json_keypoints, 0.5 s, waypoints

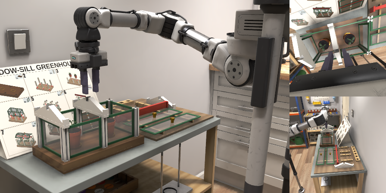R 615 316 208, 0 -1 -100, -4 -100 1, 30. Base. Camera -202 957 446, 65 -72 -25, -74 -67 1
{"arm": {"points": [615.4, 316.6, 328.4, 615.8, 340.4, 208.2, 613.9, 290.9, 208.6]}, "base": [0.0, 0.0, 0.000]}

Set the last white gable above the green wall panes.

{"arm": {"points": [607.1, 211.2, 352.9, 607.1, 234.8, 232.7, 605.2, 185.2, 233.2]}, "base": [-0.1, -0.2, 0.000]}
